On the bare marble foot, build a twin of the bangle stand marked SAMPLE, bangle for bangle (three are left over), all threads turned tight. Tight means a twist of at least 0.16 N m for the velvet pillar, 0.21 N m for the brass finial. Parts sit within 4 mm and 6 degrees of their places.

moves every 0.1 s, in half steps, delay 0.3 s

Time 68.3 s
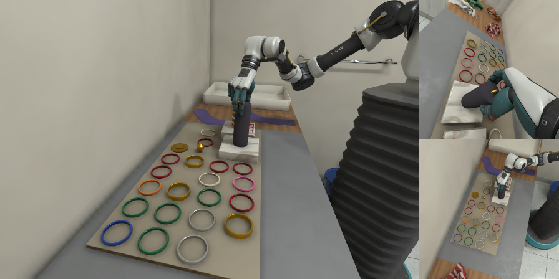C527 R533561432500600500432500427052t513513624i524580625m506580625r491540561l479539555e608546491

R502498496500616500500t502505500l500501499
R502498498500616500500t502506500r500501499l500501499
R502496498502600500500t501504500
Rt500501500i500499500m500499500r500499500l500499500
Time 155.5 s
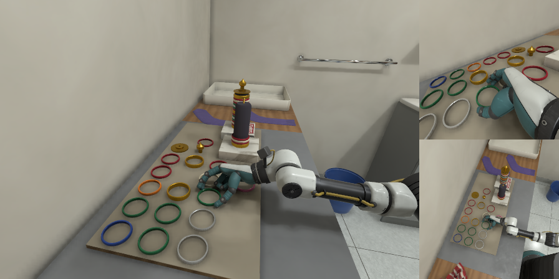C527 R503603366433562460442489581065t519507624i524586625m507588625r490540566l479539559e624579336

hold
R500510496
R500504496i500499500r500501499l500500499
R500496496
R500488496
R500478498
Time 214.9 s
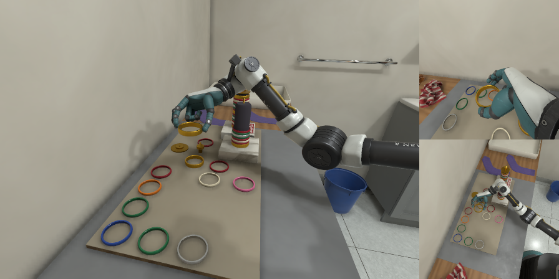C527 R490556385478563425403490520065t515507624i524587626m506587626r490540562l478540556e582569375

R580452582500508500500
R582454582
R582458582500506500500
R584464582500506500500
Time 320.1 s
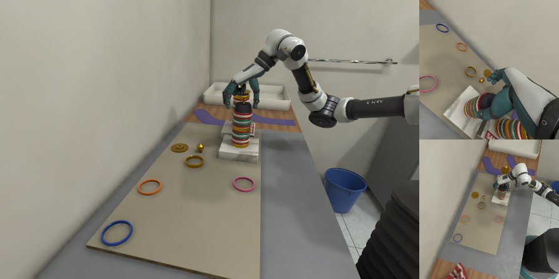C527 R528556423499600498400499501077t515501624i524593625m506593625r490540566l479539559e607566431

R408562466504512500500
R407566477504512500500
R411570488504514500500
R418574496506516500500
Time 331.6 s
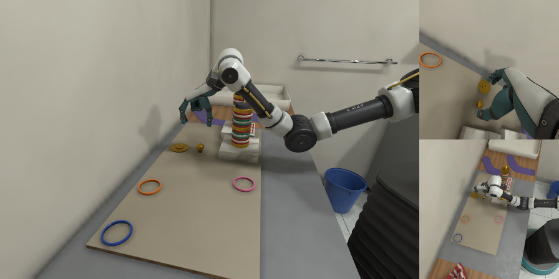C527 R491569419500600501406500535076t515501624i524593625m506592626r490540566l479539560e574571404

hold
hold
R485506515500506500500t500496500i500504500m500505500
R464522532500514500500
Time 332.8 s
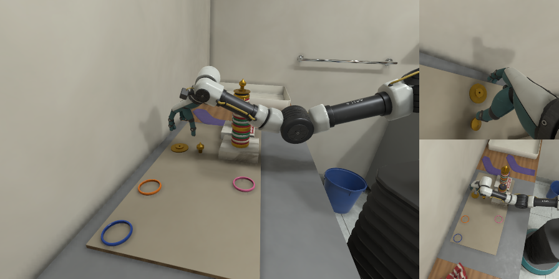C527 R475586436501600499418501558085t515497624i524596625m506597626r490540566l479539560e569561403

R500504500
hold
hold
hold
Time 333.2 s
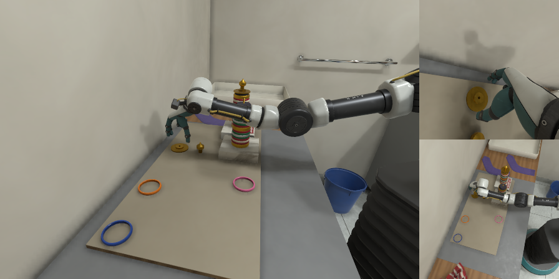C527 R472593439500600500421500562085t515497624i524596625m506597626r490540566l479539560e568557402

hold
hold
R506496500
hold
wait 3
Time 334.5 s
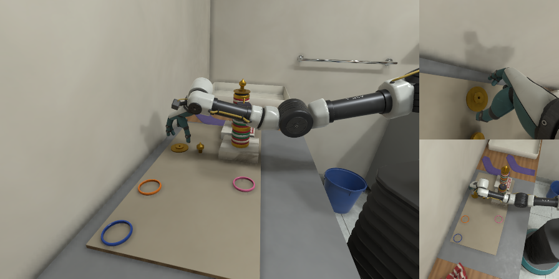C527 R472593439500600500421500562080t515494624i522601625m505579621r490540566l479539560e568558402

Rm500498493
Rm500500495
Rm500500496
hold
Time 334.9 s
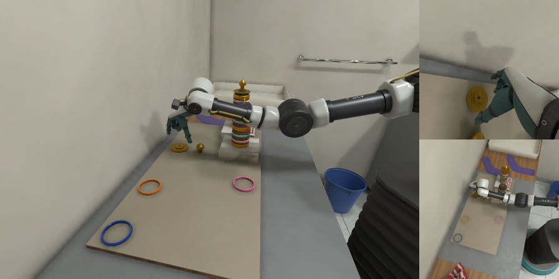C527 R472593439500600500421500562072t515488623i516606624m506543578r490540566l479539560e568558402

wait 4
R504506494t500505501i499490502
R504516490t500512502i499482498
R504526490t500513501i500483496
R504526496t500512498i500487488
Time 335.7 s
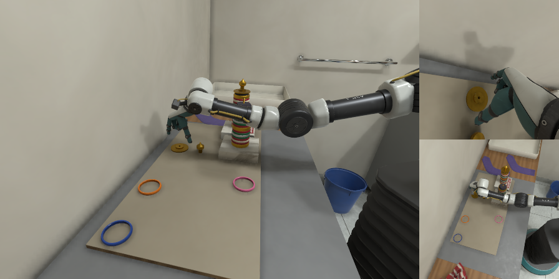C527 R472593439500600500421500562072t515488623i516606624m506543574r490540566l479539560e568558402

R504526500t500510493i501488485
R506524500t500511486i501489488
R504520498t501511485i501497494
R504516498t501511488i501498498
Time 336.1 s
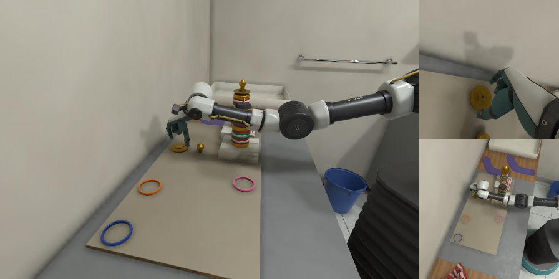C527 R472598438500600500421500562048t515502624i515585619m506543574r490540566l479539560e569559402

R504514498t499501500i500497499
R506512498t499502503i501492498m500500498r500500498l500500498
R506510498t500502498i500500501m500500499r500500501l501500500
R504506498t501506495i500499500m500500499r500500499l500500499
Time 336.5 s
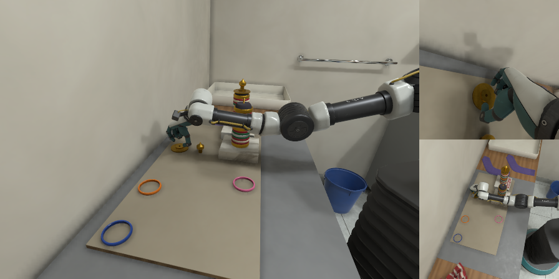C527 R472602438500600500421500562029t516516609i516576608m506543574r490540566l479539560e569560401

R504508500t500500496i500497501m500500501r500500501l500500501
R504508498t501504499
R506506500i500496501
Rt501503500i501495500
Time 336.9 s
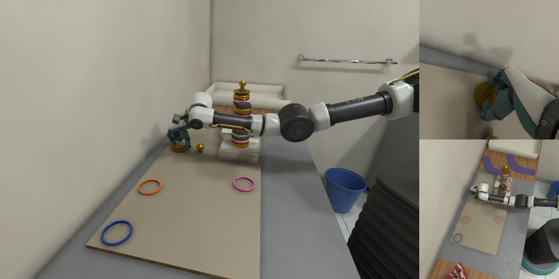C527 R472605438500600500421500562023t516520608i517573607m506543573r490540566l479539559e569561401

Rt500504500
Ri500495501
Rt500501500i499500500
Rt500503498i500496498m500500499r500500499l501500499
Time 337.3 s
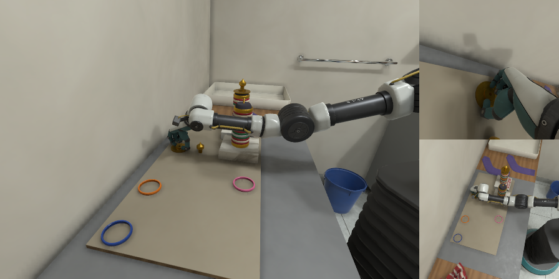C527 R472607438500600500421500562017t517523607i517567607m506543574r490540566l478539559e569561401

Rt501508497i502492496m500500497r500500497l501500497
R504496498t501510496i502489495
R504490498m500500497r500500497
R504480498m500500497r500500497l501500497
R504464498m500500497
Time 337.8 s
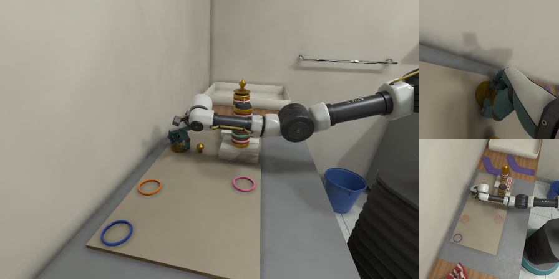C527 R472607438500600500421500562014t517525606i518565607m506543572r490540563l479539557e569561401

R506444496500494500500m500500497r500500497
R511422489500484500500m500500497r500501497l500500498
R521406481500472500500
R533396474498464500500t499509496m500500497r500501498l500501498
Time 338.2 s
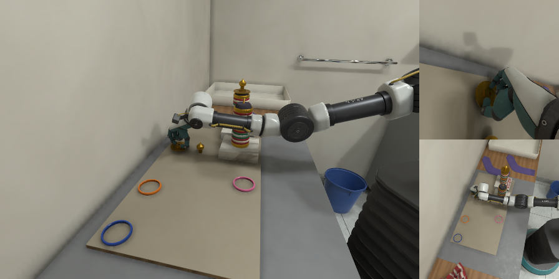C527 R472604438500600500421500562014t518526607i517566608m506543568r490540561l479539555e569561401

R543396474498458500500
R551398479498456500500m500501498r499501498
R557404487498454500500
R562408495498454500500m500501498l500501499
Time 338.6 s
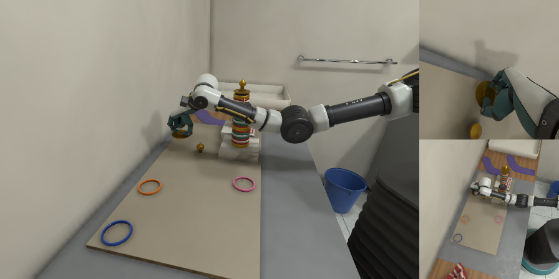C527 R476585434500600500410500544014t518526607i517566608m506544565r490541558l479540552e572565406

R566414501498454498500
R568418507498454498500r500502499
R571420511498456498500
R573422514498454500500
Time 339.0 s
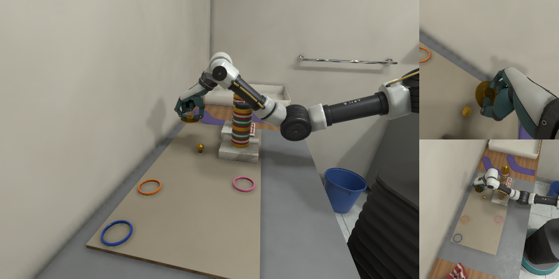C527 R486571433500600499402500520015t518526607i517566608m506545563r490542556l479541551e574566413

R575426514498454500500
R575430516498454498500
R573434516498456498500
R573436514496456498500
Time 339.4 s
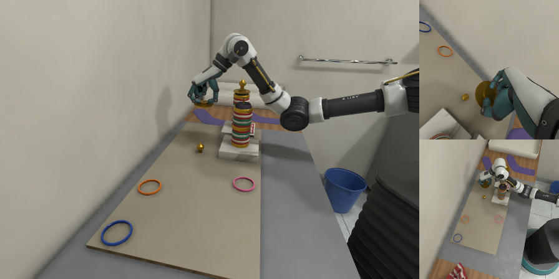C527 R498557435500600499400500491015t518526607i517566608m506545562r490543556l478541551e579563425

R572442508496456498500
R570446505498454498500
R568454497498454500500
R566460491498456500500
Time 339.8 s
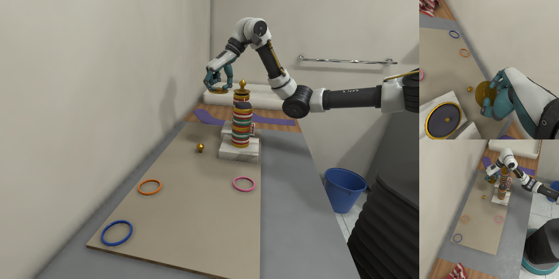C527 R511546438501600499407501463015t518526607i517566608m506545562r490543556l478541551e585556439

R563470481498456498500
R557482473498456498500
R546500468498456498500
R536520468496458498500
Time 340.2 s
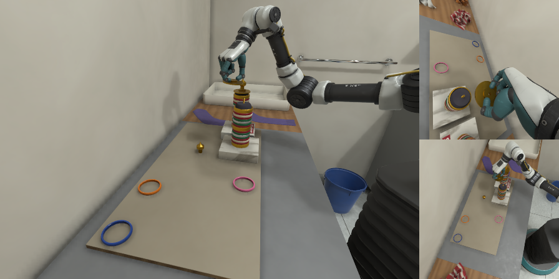C527 R525538437502600499424501435015t518526607i517566608m506545562r490543556l478541551e593548450

R525526475496468498500
R513516485
R506502494498494500500
hold
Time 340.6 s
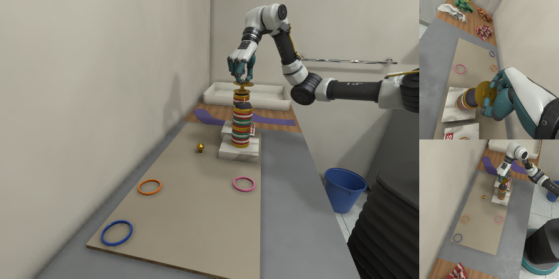C527 R532541432504600499443501418015t518526607i517566608m506545562r490543556l478541551e599547454

R502496498500500500500
hold
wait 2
R504510498
R504526498
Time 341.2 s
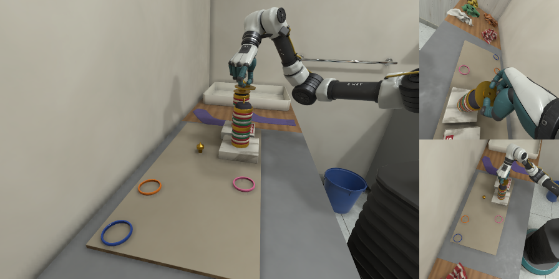C527 R532542431504600499445501416015t518526607i517566608m506545562r490543556l478541551e599548454

R504538500
R502532500t498509495l500501500
R502518498
hold
hold
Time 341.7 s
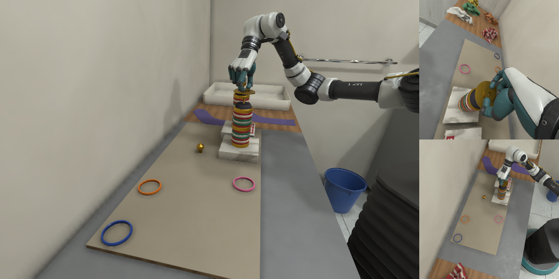C527 R532547431504600499445501416015t518526607i517566608m506545562r490543556l478541551e603548457

hold
hold
R502498498
R502504498
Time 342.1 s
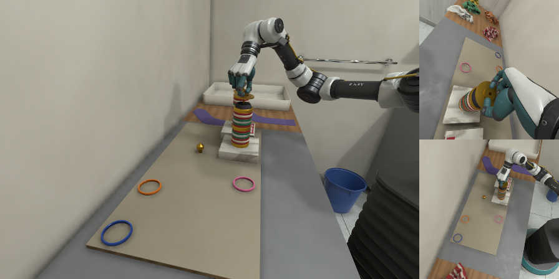C527 R532550431504600499445501416014t516526607i517566608m506545562r490544556l478542551e606547459

R504508498
R504508500
R504508500
R502508498
R502510498
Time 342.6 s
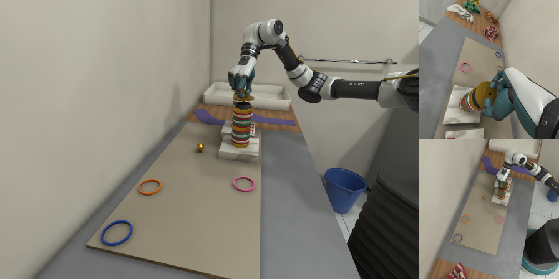C527 R532551431504600499445501416014t516526607i517566608m506545562r490544556l478542551e607547459

R502508498
R502508498
R502508498
R502508498
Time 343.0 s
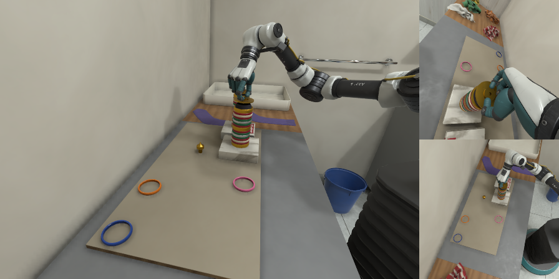C527 R532554431504600499445501416014t516526607i517566608m506545562r490544556l478542551e609546461

hold
hold
hold
hold
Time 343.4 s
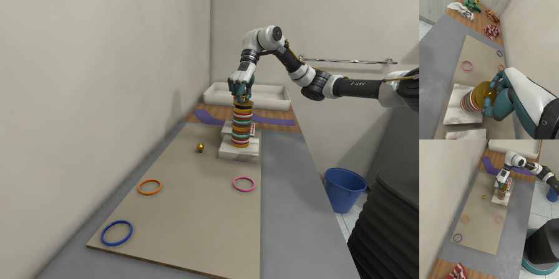C527 R532556431504600499445501416014t516526607i517566608m506545562r490544556l478542551e610546461

R502498498t501506498i502491496
Rt500502499i501497499
R502496498t500499500i500501500
Rt499496500i499503500
Rt499495501i499505500
Rt499496500
Rt500499500m500499504r500498503l501498502
Rm500499505l501498503
Rm500499506r500498503
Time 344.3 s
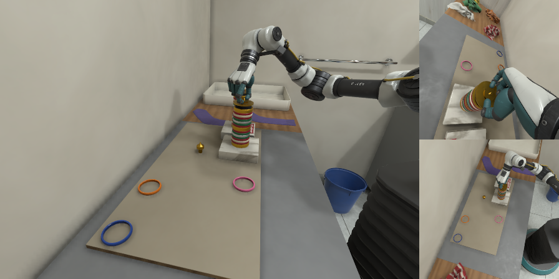C527 R532556431504600499445501416019t516523607i517569608m506545562r490544556l478542551e610546461

Rt501501500m500500506r500498503l500499505
Ri500500499m500500506r500498504
hold
Rl501500502
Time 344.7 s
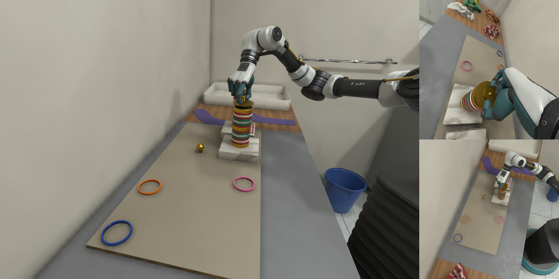C527 R532556431504600499445501416021t516522607i517571608m506543568r490541559l479540554e611546461

Rm500500501r500500502
Rm500500501r500500502l500500502
Rr500500502
R500482502500506500500t499490505i498511507m500500501l500500501
R496458506500516500500t499485512i498520517r500501501
R487446515500528502500t499478516i499520516r500501501
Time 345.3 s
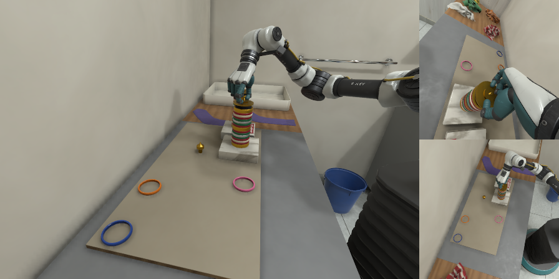C527 R532556431504600499445501416020t516523607i517571607m506543574r490540564l478539559e611546461

R477450521502538502500t501483512
R467466528502544502500t500490505i500506502
R459480528502544500500t500497501
R453492528500544500500t500498500
